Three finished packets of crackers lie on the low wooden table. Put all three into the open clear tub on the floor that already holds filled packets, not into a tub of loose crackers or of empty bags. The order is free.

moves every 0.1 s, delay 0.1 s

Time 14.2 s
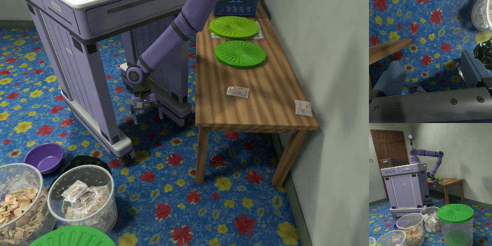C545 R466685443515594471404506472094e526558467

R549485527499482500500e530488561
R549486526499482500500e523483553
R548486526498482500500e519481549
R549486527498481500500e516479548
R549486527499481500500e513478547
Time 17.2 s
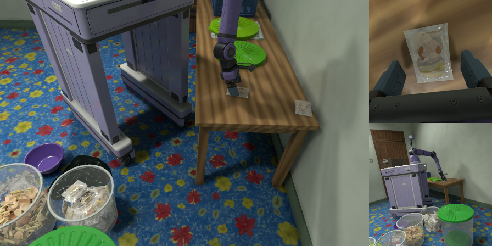C545 R561686492537592490475500403094e545545542

R500502500
hold
R499499500500500500460
R499499500500500500460
R499499501500500500460
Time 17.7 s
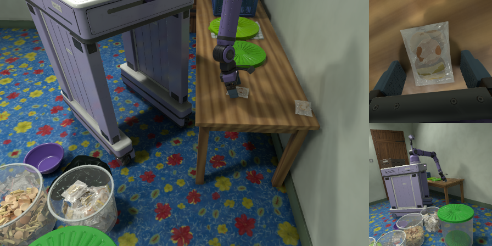C545 R561688492537592490475500403084e545547542

R500499501500500500490
R500499500500500500490
R499499500500500500490
R499498500500500500490
R499498500500500500490
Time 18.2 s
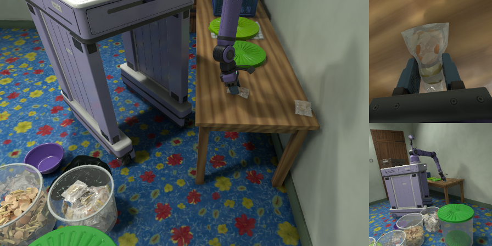C545 R561688492537592490475500403042e545547542

R500499500500500500490
R500499500500500500490
R499499500500500500490
R499499500500500500490
R499499501500500500491
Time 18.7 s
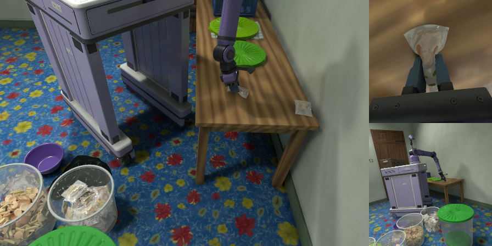C545 R561688492537593490475500403019e545546541

hold
hold
R500499500500500500497
hold
R500499500500500499503
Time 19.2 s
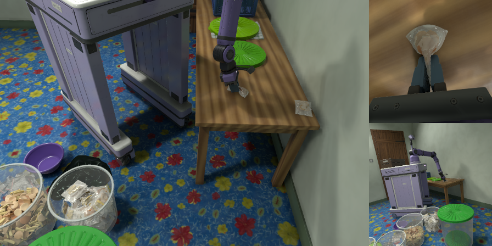C545 R561688492537593490475500403007e545546541

R499499500
hold
hold
hold
hold
hold
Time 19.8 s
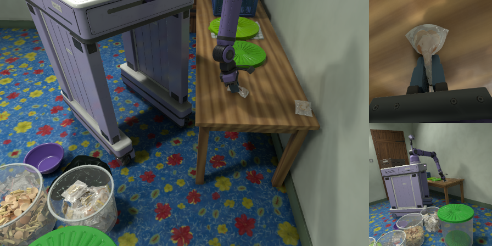C545 R561688492537592490475500403009e545547542

R498492499500500500497
R496483498
R486475494
R475471489500501500500
R463474482500504500500
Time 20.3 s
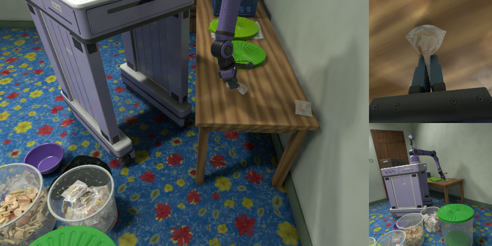C545 R557680490537592490475500403005e546541542

R455480478500505501509e501493492
R451487477500507501500e501501489
R451492477500509501509
R449496475500511501500
R448499475500513501500
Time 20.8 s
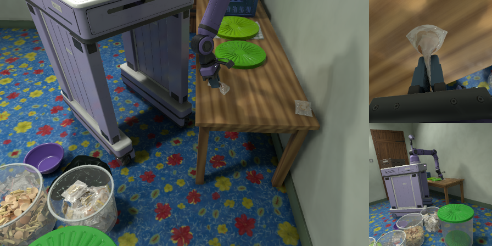C545 R536672480535593487464500407006e547538536

R449501475500514501500e499516473
R450502476500514501500e497518471
R450504476500515500500e496519466
R448505476501515501500e494520462
R449506476501515501500e492520460
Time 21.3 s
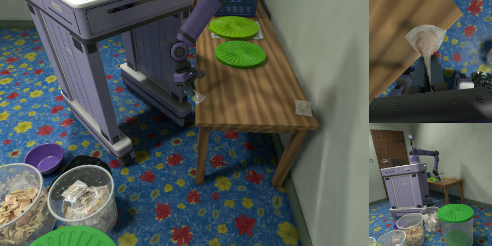C545 R508673466529593479441500419006e546546519

R449507476501515501500e489521458
R450508476500515501500e487522457
R450509476500515501500e484522456
R450510477501515501500e481522456
R449510476501515500500e478522454
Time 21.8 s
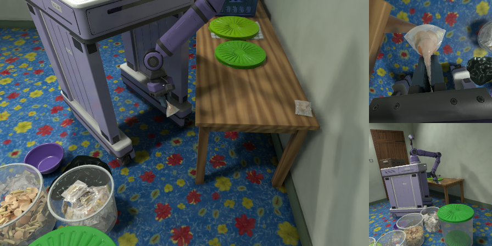C545 R478678452520594472419500441007e540557497

R451510477501514500500e475520455
R450512478501514501500e473519456
R451513478501515501500e470518457
R451513477500515500500e468517458
R451515477500515500500e465517459
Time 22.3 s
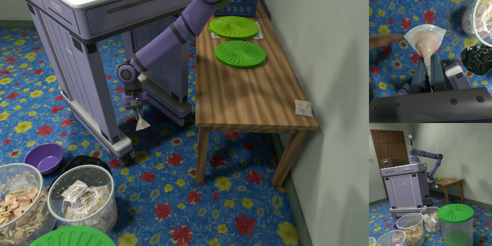C545 R451685440511595470406500465007e526568472

R452516478501515500500e463516462
R452517478501514501500e461515464
R453518479501514501500e459514466
R453520479501515500500e457514468
R454522479501515500500e455514471
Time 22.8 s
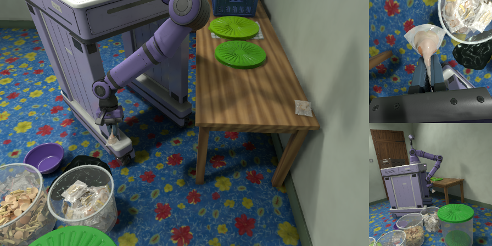C545 R428694429503595470401500489007e505577451

R455524480501515500500e453514473
R457526480501514500500e451512475
R459529481500513500500e440505469
R459532482500512500500e426497464
R463534483500510500500e423499471
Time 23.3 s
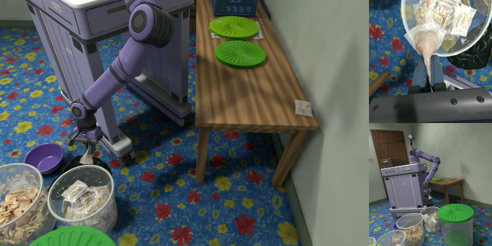C545 R404709418496596472401500517007e477583434

R467537485501508500500e434512487
R472542487501506500500e446524501
R479543490500504500500e452529508
R486539494e451523508
R492532497e442511505
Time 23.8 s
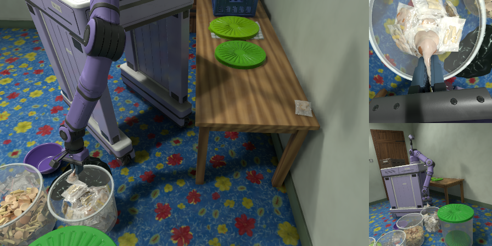C545 R387734410492596474405500530007e442591428

R495525499499500501500e440504504
R497516499e448502505
R499507499500500500500e469500504
hold
hold
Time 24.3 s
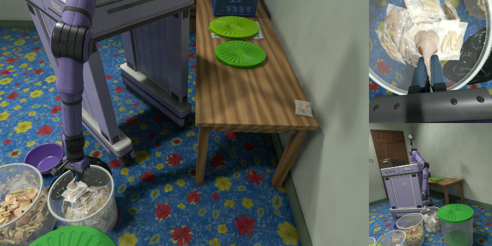C545 R385744409491596474405500531007e416595431

hold
R500499501
hold
R501499502
hold
hold
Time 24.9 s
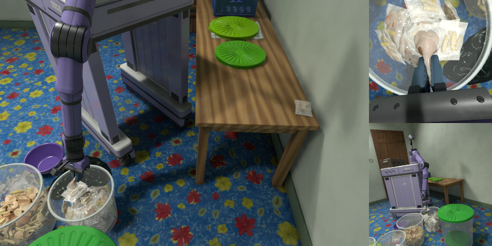C545 R386744409491596474405500530007e416595431

hold
hold
hold
hold
hold
hold
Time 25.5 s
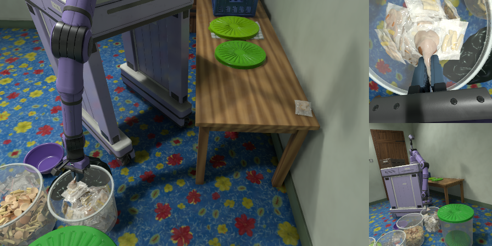C545 R386744409491596474405500530007e416595431

R500498501500501500534
hold
hold
R500499500
R500498500500500500540
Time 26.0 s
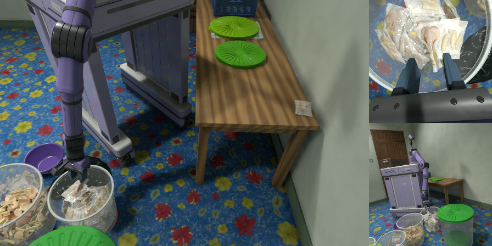C545 R386744409491596474405500531041e416594431

R501490501500500500540
R503480501500499500532
R509467501
R516458502
R525453502499498500500
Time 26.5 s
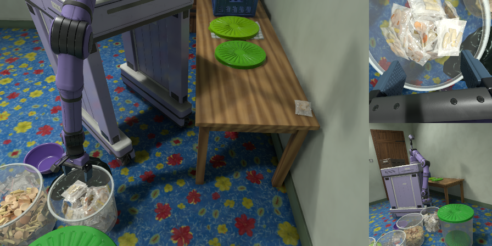C545 R387736410491596474405500530094e420587426

R533456504499497500500
R540460505499496500500
R544464505499494500500
R548467505499492500500
R549471506498492500500e558478503
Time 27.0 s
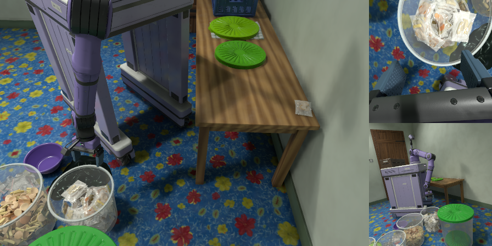C545 R405714411493596471403500524094e442567417

R552473507498490500500e571485512
R552476507498489501500e578491522
R553477507497488500500e581494530
R552479507497488500500e577496537
R553480507497488500500e574497543
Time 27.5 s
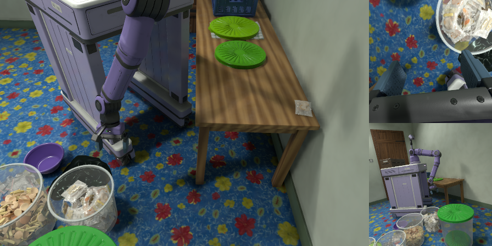C545 R432700414498594467400500506094e480559426

R554481508497488500500e569498548
R554482508497488500500e563498551
R554484508497488500500e555498552
R554484509497488499500e548497552
R553485509497489499500e541495550
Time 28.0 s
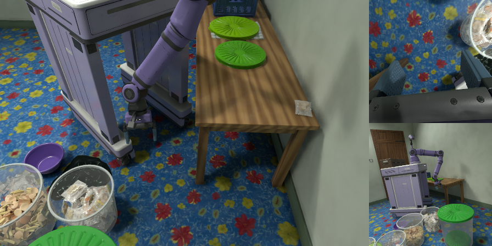C545 R461690418506592462401500483094e515557452

R554486509498489499500e535492547
R554486509498488499500e529490543
R554486510497488499500e524488539
R555486510497488499500e521486536
R554487510497488499500e518486533
